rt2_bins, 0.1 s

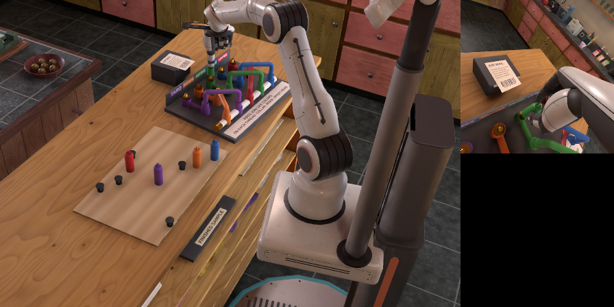R 523 -613 133, 0 0 -100, 26 -97 1, 9, tips 22 45 176, 22 88 178, 9 64 90, -14 61 79, -31 59 72. Base. Camera 84 1125 1234, 15 -74 -65, -97 -23 5

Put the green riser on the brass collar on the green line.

0 128 128 126 128 128 128 255 128 128 128 128 128 128 128 128 128 128 128 128 128 128 128 128 128 128
